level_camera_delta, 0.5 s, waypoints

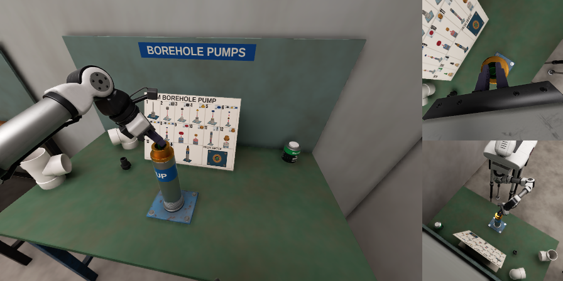R -161 298 408, 41 86 29, 58 0 -82, 14. Base. Head 5 36. Camera 648, 0 59 81, 100 0 0

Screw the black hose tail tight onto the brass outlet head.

R497499498500499500518 B500500500
